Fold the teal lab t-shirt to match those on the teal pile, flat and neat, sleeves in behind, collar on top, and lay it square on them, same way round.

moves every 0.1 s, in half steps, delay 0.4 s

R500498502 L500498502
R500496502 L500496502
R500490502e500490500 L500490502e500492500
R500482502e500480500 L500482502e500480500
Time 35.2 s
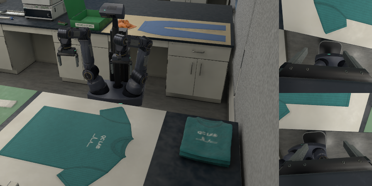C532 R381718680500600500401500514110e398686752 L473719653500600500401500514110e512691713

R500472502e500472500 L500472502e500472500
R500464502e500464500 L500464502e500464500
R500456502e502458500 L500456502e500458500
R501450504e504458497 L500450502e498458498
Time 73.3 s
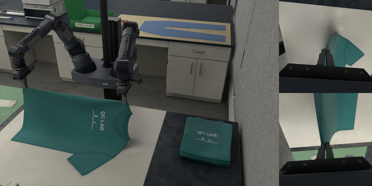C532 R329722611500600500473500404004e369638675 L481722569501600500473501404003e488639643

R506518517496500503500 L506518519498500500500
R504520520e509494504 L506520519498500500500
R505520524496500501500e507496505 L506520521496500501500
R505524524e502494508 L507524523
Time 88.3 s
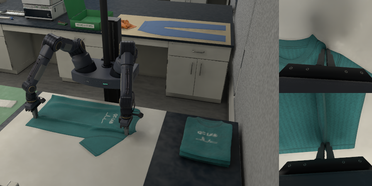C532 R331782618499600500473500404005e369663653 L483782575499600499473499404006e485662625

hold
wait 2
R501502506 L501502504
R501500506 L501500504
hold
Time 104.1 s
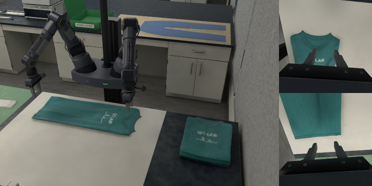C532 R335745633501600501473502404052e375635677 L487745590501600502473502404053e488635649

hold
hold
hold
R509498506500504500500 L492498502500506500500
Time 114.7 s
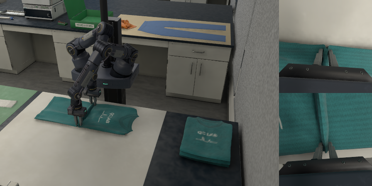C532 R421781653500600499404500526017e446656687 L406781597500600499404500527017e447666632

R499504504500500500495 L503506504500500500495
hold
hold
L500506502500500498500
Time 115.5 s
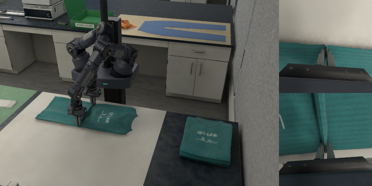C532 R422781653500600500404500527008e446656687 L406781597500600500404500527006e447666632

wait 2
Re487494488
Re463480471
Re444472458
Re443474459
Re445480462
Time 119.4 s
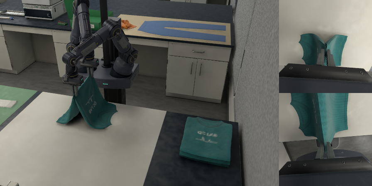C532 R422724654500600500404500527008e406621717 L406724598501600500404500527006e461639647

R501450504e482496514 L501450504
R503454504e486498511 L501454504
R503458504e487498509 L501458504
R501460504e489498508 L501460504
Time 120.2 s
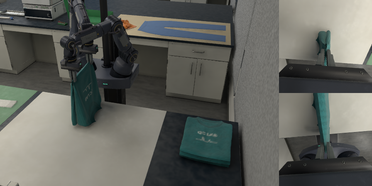C532 R422700655500600500404500526008e396618726 L406700599501600500404501527006e463635652

R501474504 L501474504
R501476504 L501474504
R500482502 L501480504
R500490502
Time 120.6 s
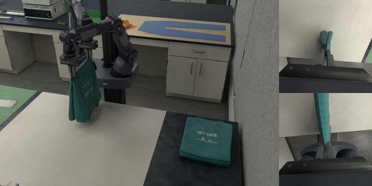C532 R422693656500600500404500527008e394618727 L407693599501600500404501527006e463635653

hold
hold
hold
hold
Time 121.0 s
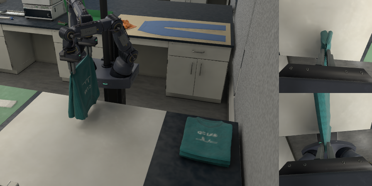C532 R422689656500600500404500527008e393618728 L407689599501600500404500527006e463634653

L503498504
hold
L502498502
hold
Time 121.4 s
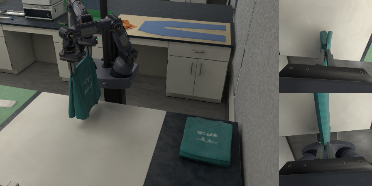C532 R422689656500600500404500527008e393618728 L407689599501600500404501527006e463634653

hold
hold
hold
hold
hold
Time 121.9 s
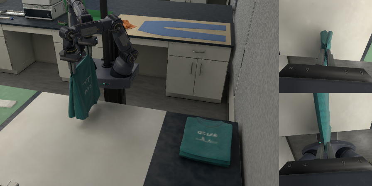C532 R422689656500600500404500527008e393618728 L407689599501600500404501527006e463634653

R499496504500496500500 L507496503498496502500
R497492507498492500500 L515492503498492502500
R496490509498490500500 L519490504498490500500
R494490511498488500500 L519490504498488500500
R494490509500486500500 L521490504498486500500
R494490509498486500500 L523488503500486500500
R494488509498486500500 L526488505500486500500
R494488511498484500500 L528488507498484500500
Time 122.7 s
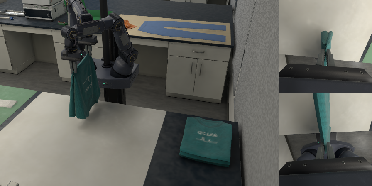C532 R421688657500600500402500521008e390618729 L410688600500600499402500521006e466632655

R494488511498482502500 L530486508498482500500
R496488511498480502500 L532486508498482500500
R498488509498478500500 L535488509498480500500
R497488507498478500500 L537488511498478500500
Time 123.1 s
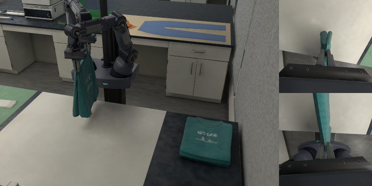C532 R420686658500600498401500510008e386618730 L415686600500600499401500511006e470630658

R499488506500476500500 L544486514498474502500
R501488504498474502500 L548488515498474502500
R501488504498472502500 L550488516498474500500
R501488504498472502500 L553488518498472500500
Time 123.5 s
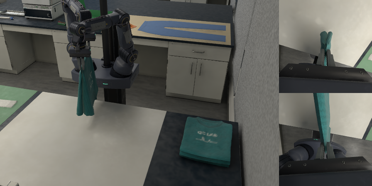C532 R419683660499600497400499495008e382618731 L422684601499600497400499497006e476627661

R503488504498472502500 L556488523498470502500
R503488504498470502500 L560488524500470502500
R503488504498468502500e500500502 L563488528500470502500
R502490502500468502500 L561488530498470502500
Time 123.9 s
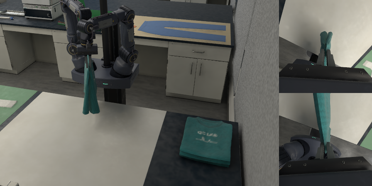C532 R419681660499600496403498476007e380618731 L432681604499600496403498477006e484624668

R505490503500468502500 L562488534498468500500
R502492502498468502500 L560490535500468500500
R502494502498468500500 L556492535500468502500
R502494502498468500500 L555494538500468502500
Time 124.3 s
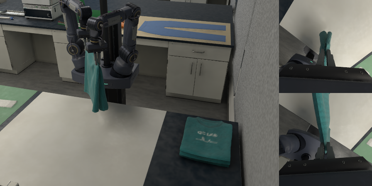C532 R419679661498600495410496456007e380618731 L445679609498600495410496457006e495622676

R505494505498470502500 L549494539498470502500
R505494503498472502500 L546494537498472502500
R507496503500472502500 L543494538500472502500
R506496501500472502500 L541496541500472502500
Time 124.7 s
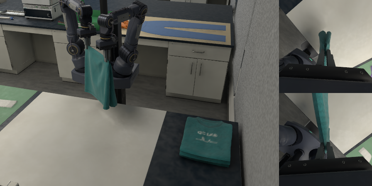C532 R420677660498600494423495436007e379618730 L458678616498600494423494437006e505622685

R509496502500476502500 L537496539500476500500
R509496502498478502500 L535496540500478500500
R508498500498478502500 L530496539500478502500
R508498500500480502500 L528496535500480502500
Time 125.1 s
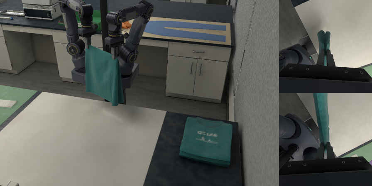C532 R421677661498600493439493421007e379618729 L467677624497600493438493422006e514624694

R511498502500482502500 L525498534500482500500
R508498500500482502500 L523498532500484500500
R506498501500484500500 L521498530500484502500
R506498501500486500500 L518498529500486502500
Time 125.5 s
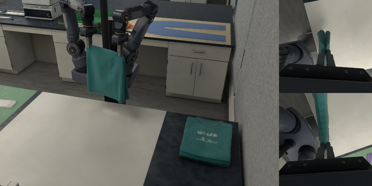C532 R423676660497600492452492412007e380618729 L475676632497600492452492413006e521627701

R506498501498486500500 L515498525500486500500
R506498501498486500500 L515498523500488500500
R506498501500488502500 L513498524500490500500
R506498501500490502500 L511498522500490500500
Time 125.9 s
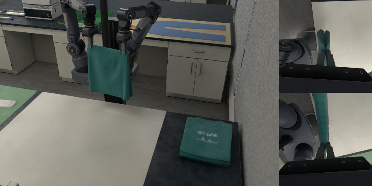C532 R425676660497600493462492408007e381618728 L480676637497600492462492408006e525629705

R502500502500494500500 L507498515
hold
L498498502500498500500
hold
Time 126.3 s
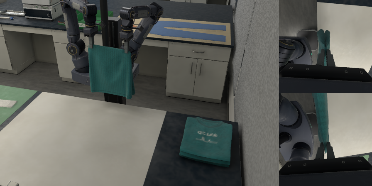C532 R427676660497600492472491404007e382618727 L483676643498600492471491405006e529632711

hold
hold
hold
L498498500
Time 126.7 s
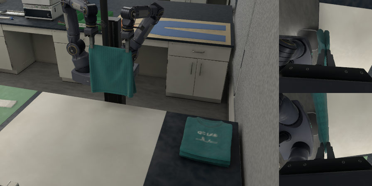C532 R427676660497600492473491404007e382618727 L484676644498600492473492404006e529633712

L496498501
hold
hold
hold
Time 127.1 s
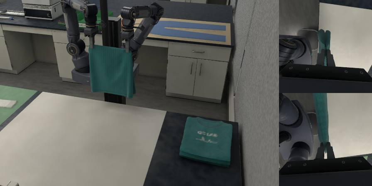C532 R427676660497600492473491404007e382618727 L484676644498600492473492404006e529632712

hold
hold
hold
hold
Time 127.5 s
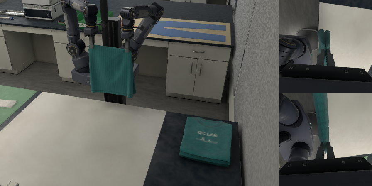C532 R427676660497600492473491404007e382618727 L484676644498600492473492404006e529632711

hold
hold
hold
hold
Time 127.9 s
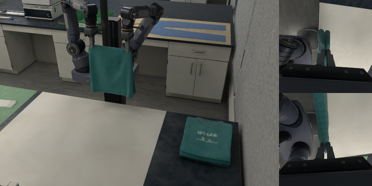C532 R427676660497600492473491404007e382618727 L484676644498600492473492404006e529632711

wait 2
R500498500500498498500 L494498501500500502500
R500498498499498496500e505500503 L488498500501500504500
R499498496499500494500 L482498500501500506500
R501500496499500494500 L478498500504500507500
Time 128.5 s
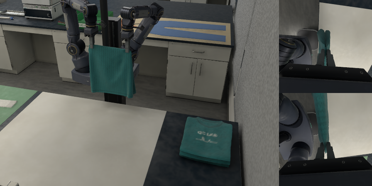C532 R427676660497600492473491404007e382618727 L484676644498600492473492404006e529632711

R501500494500500492500 L472500502504500507500
R502498491500498490500 L467500501504500509500
R502498489498498488500 L465498501504500511500
R502498489498500488500 L464498501504500511500
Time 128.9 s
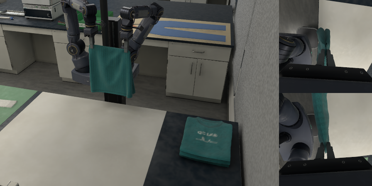C532 R428676659501600491473492404007e382618728 L481676644494600493473492404006e528632710

R502498491500500488500 L464498501504500509500
R502498491500498488500 L465498501504500509500
R502500491498498490500 L471498500504500509500
R503500493498500492500 L476498501504500507500
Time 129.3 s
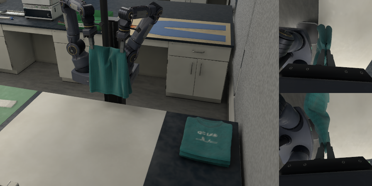C532 R428676656509599490473493404007e381618728 L474676644487599497473493404006e527630708

R502498498499500494500 L482498502503498505500
R500498498499500496500 L486500501501498506500
L490500502501500504500
R500498500500498498500
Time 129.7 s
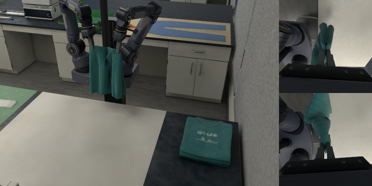C532 R429676654516598490473494404007e379618727 L468676643481598500473494404006e525629706

hold
hold
hold
hold
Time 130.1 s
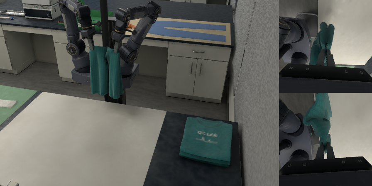C532 R429676653518598489472495404007e379618727 L465676643478598501474495404006e524629705

hold
hold
hold
hold
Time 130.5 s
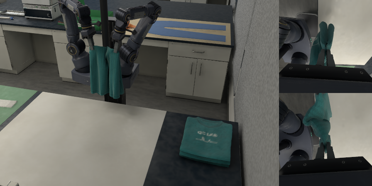C532 R429676653518598489473495404007e379618727 L465676643478598501474495404006e524629705

R498500502
hold
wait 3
R492498502500500500500 L496498499
R486500501498500502500 L493498497498498498500
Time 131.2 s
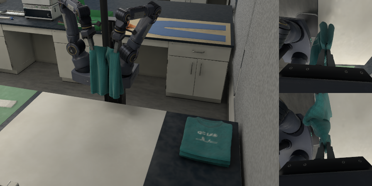C532 R429676653518598489473495404007e379618727 L465676643478598501474495404006e524629705

R482500500497500505500 L489500496496498499500
R482500500 L489500498494500499500
R477500499496500503500 L489500496493500497500
R475500497495502505500 L487500495493498497500
R471500498495502505500 L484500493493498497500
R469500498495500505500 L484500493493498497500
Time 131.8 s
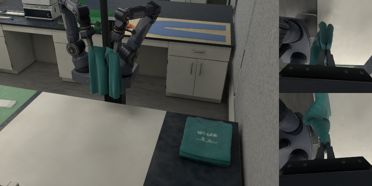C532 R426676653516598488472493404007e377618728 L464676642479598499474493404006e524628704

R465500497495500507500 L482500491491498498500
R460500496493500507500 L480500492491498498500
R458502496493500507500 L478500490489500498500
R456502497494500509500 L478502490489500496500
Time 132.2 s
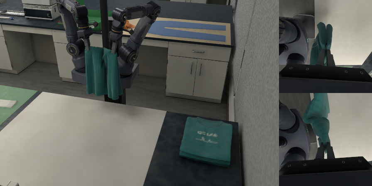C532 R421676652513598485471489405007e373619729 L461677641481598494475489404006e523628703

R458502494494500509500 L478502490489498496500
R456500495492502510500 L477502488489498498500
R454500495491502508500 L477502488489498498500
R456502495493500507500 L478500490489500496500
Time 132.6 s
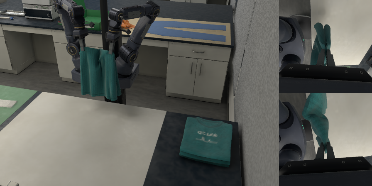C532 R412677651508598481472484405007e369620730 L457677638483598487475483405006e521627701

R460502494494500509500 L478500490489500496500
R462500495494500509500 L482500489491500498500
R465500497493500507500 L484500491491500498500
R467500497493500506500 L484500493491500498500
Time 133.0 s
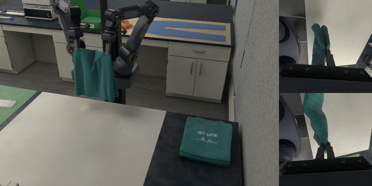C532 R403677650501597476472477407007e363621732 L452678636486597480476477406006e519626698

R471500498495500505500 L485502495493498497500
R475500499497500505500 L487500495493498497500
R479500498497500505500 L489500494494500499500
R482500500495500505500 L491500496494500499500
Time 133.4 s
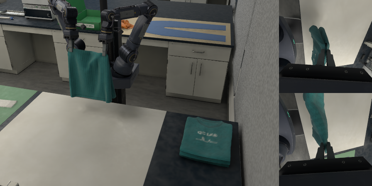C532 R395678648496596471473471408007e359623734 L448678633488596473475471408006e517625696

R484500499495500505500 L493500497496500499500
R485500499 L494498499496500499500
R490498500498500502500 L496498499
hold
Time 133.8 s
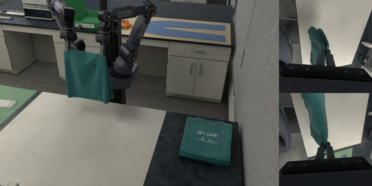C532 R390678647493595469474468409007e356624735 L445679632489595469475468409006e515624694

hold
hold
hold
hold
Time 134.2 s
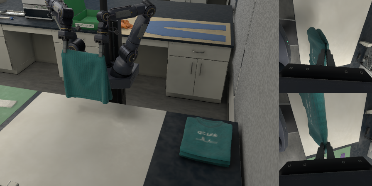C532 R387678647491594467475466409007e355624735 L444679631490594467475466410006e515624694

L502498502
hold
L503500504
hold
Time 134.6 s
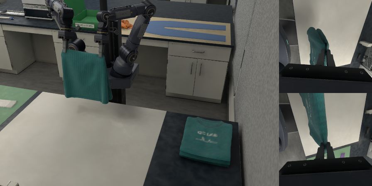C532 R387678647491594467475466409007e355624735 L444679631490594467475466410006e515624694

hold
hold
hold
hold
